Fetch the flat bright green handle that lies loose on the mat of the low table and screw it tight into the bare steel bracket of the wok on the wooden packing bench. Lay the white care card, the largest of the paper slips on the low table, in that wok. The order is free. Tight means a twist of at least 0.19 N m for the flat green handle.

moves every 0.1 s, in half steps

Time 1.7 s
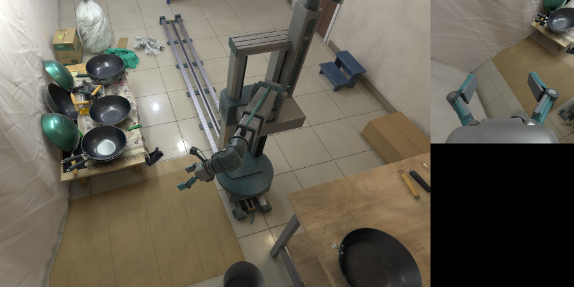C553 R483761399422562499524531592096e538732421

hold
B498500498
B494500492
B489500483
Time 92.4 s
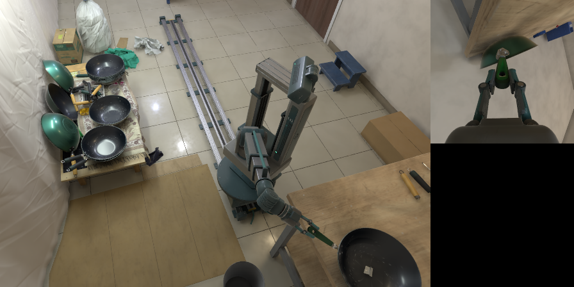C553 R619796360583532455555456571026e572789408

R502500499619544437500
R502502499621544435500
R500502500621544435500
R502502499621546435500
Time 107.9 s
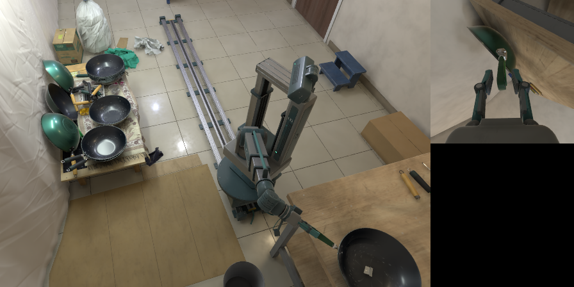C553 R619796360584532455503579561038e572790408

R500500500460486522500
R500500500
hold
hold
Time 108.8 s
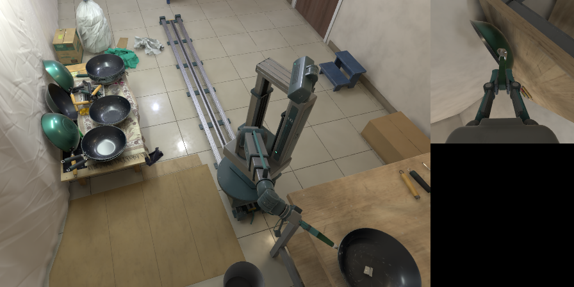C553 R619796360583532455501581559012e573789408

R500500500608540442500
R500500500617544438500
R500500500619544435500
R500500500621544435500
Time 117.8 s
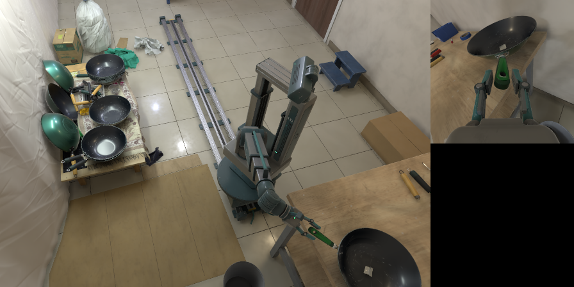C553 R620796360584532455449517416038e573790407

R500500500381454563500
R500500500379454565500
R500500500379454565500
R500500500379454565500
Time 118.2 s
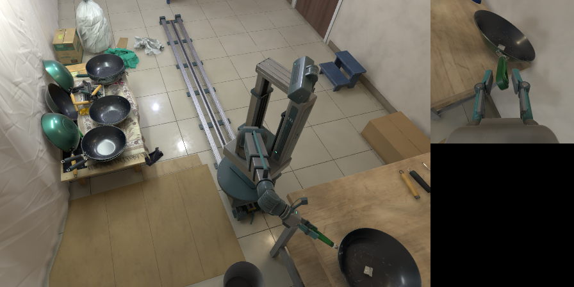C553 R620796360584532455483438423038e573790407

R500500500381454563500
R500500500381454563500
R500500500381454563500
R500500500379454563500
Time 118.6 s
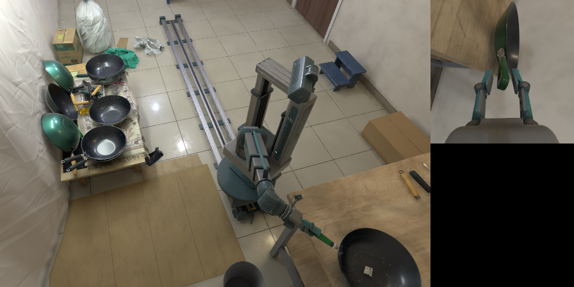C553 R620796360584532455529405488038e573790407

R500500500379454563500
R500500500379456563500
R500500500381456565500
R500500500381456565500
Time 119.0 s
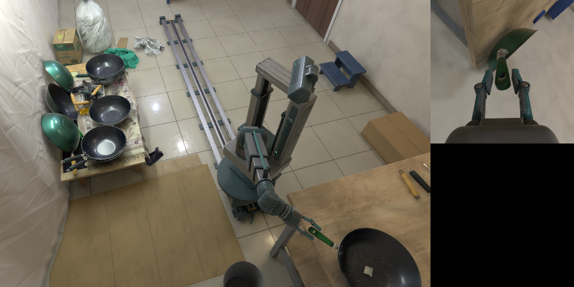C553 R620796360584532455555443561038e573790408

R500500500381454565500
R500500500379454563500
R500500500379454563500
R500500500379454563500
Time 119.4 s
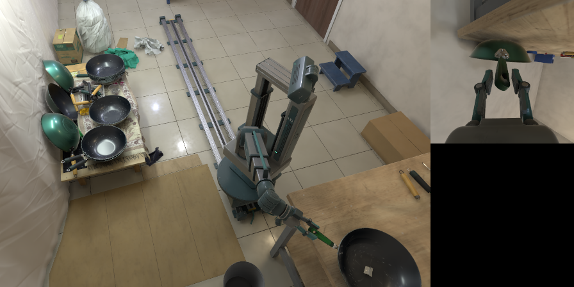C553 R620796360584532455539523589038e573790407

R500500500381454565500
R500500500388458561462
R500500500420470541500
hold
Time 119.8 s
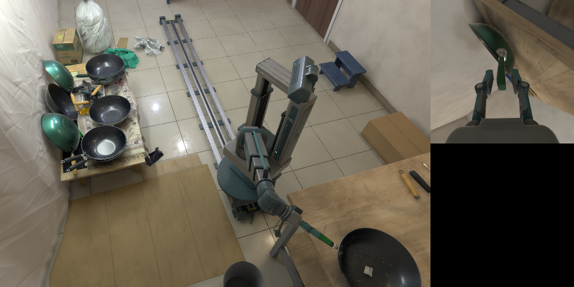C553 R620796360584532455499582557033e573789407

hold
hold
hold
R500500500508504498500
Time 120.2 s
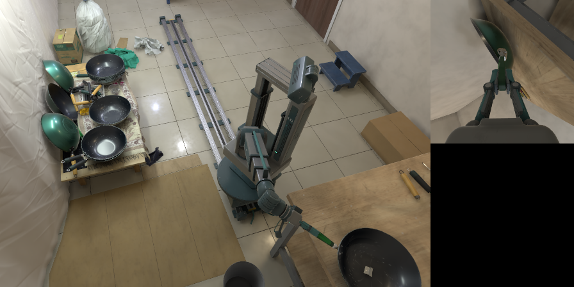C553 R620796360584531455496585553012e573790407

R500500500542516480500
R500500500582530458500
R500502500608542442500
R500500500617544438500
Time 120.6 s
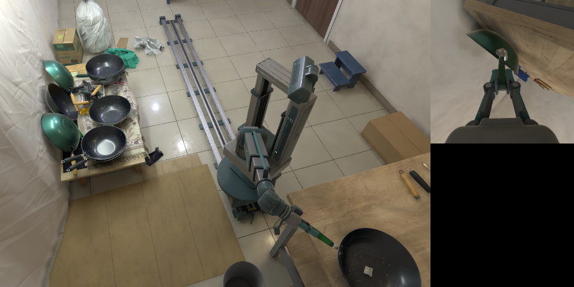C553 R620796360584532455522556580012e573790407

R500500500619544437500
R500500500621544437500
R500500500621544437500
R500500500621544437500
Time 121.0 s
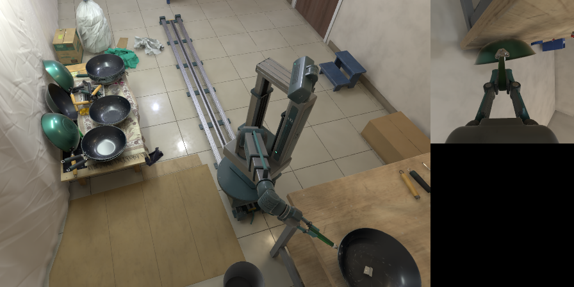C553 R620796360584531455553476581012e573790408

R500500500621544437500
R500500500621544437500
R500500500621544437500
R500500500621544437500
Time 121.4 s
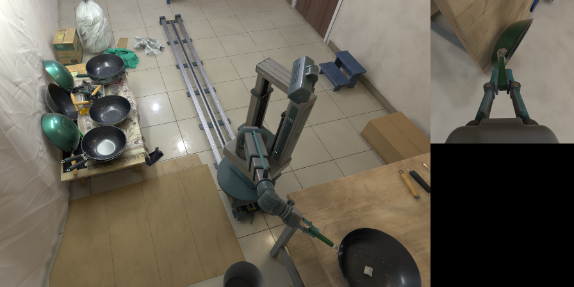C553 R620796360583531455545413522012e573790408

R500502500621544437500
R500502500621544437500
R502502501621544437500
R502500501621544435500
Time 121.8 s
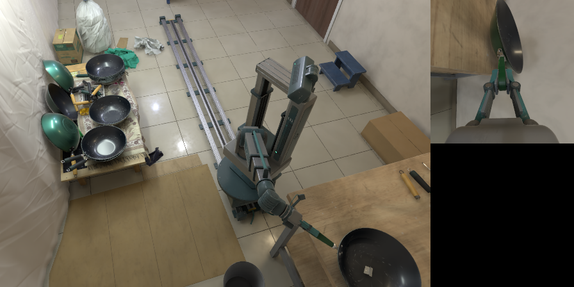C553 R620796359583532454503415447012e573790408

R502500501621544435500
R502500499621544435500
R502500499621544435500
R502502499619544435500
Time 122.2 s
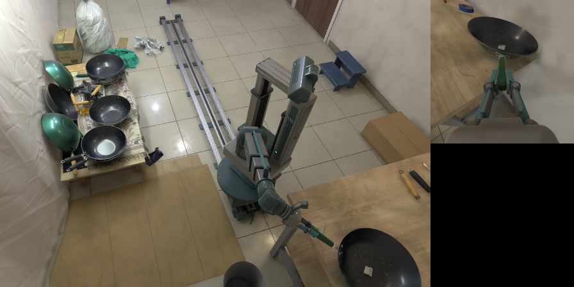C553 R620796360583532455459480411012e573789408

R502502499619544435500
R502502499614542439526
R502500499579528457500
R500500500540514478500
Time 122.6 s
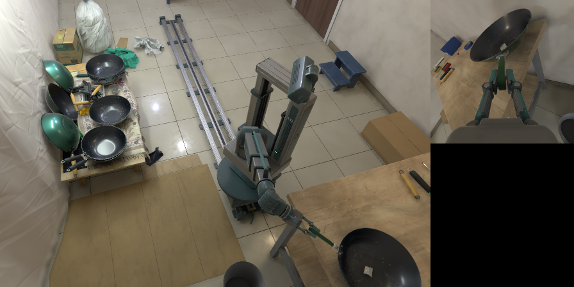C553 R620797360583532455445553435021e573790407

hold
R500500500
hold
hold
hold
